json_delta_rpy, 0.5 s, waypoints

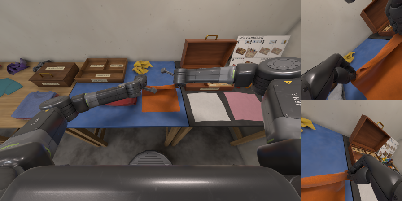R 568 -186 108, 13 0 -99, 86 -50 11, 0, tips 14 39 126, 21 51 126, 5 54 128, -12 47 122, -28 48 110. L 559 41 111, 36 -7 -93, -92 17 -37, 0, tips 14 -40 125, 20 -49 125, 5 -49 127, -13 -47 121, -27 -49 110. Base. Head 0 54. Camera 68 -1 625, 58 0 -82, 0 -100 0

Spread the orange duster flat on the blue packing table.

{"right": {"position": {"x": 45.0, "y": 0.0, "z": -25.0}, "rotation": {"roll": -0.2, "pitch": -2.8, "yaw": 0.1}, "thumb": {"thumb_x": 3.0, "thumb_y": 25.0, "thumb_z": -10.3}, "index": {"index_x": -0.5, "index_y": -13.5, "index_z": -5.8}, "middle": {"middle_x": -0.8, "middle_y": -9.4, "middle_z": -5.4}, "ring": {"ring_x": 0.0, "ring_y": 0.5, "ring_z": -0.1}, "little": {"little_x": 0.1, "little_y": 0.0, "little_z": 0.0}}, "left": {"position": {"x": 50.0, "y": 0.0, "z": -25.0}, "rotation": {"roll": 1.0, "pitch": 4.7, "yaw": 0.3}, "thumb": {"thumb_x": 2.5, "thumb_y": -23.2, "thumb_z": -9.4}, "index": {"index_x": -0.6, "index_y": 13.5, "index_z": -5.7}, "middle": {"middle_x": -0.1, "middle_y": 8.5, "middle_z": -4.3}, "little": {"little_x": 0.1, "little_y": 0.0, "little_z": 0.0}}}
